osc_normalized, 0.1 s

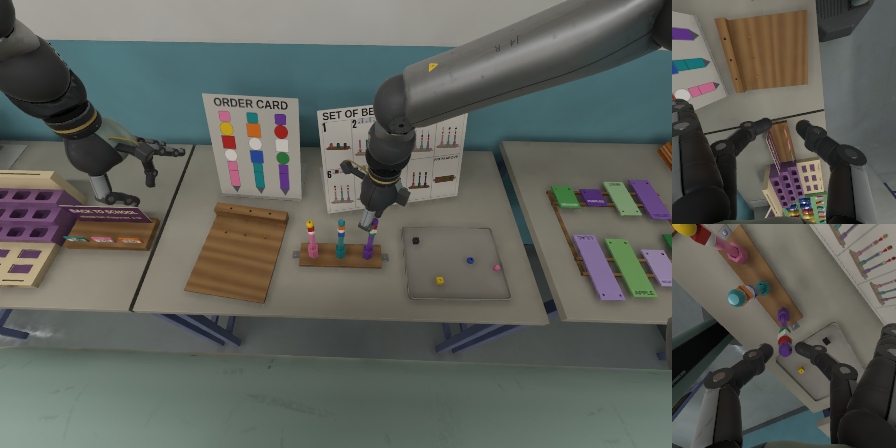R 484 -71 198, -1 0 -100, 85 -52 -1, 25, tips 0 -22 145, 23 102 129, 0 21 147, -23 103 129. L 446 377 333, 0 -1 -100, -95 30 0, 27, tips 0 23 144, 23 -100 131, 0 -22 146, -23 -102 129. Base. Head 2 59. Camera 124 4 766, 52 2 -86, 4 -100 0

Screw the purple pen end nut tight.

[0.000, 0.004, 0.000, -0.002, 0.002, 0.102, 0.61, 0.000, 0.000, 0.000, 0.000, 0.000, 0.000, 0.000, 0.000, 0.000, 0.000, 0.000, 0.000, 0.000, 0.000, 0.000, 0.000, 0.000, 0.000, 0.57, 0.000, 0.000, 0.000, 0.000, 0.000, 0.000, 0.000, 0.000, 0.000, 0.000, 0.000, 0.000, 0.000, 0.000, 0.000, 0.000, 0.000]
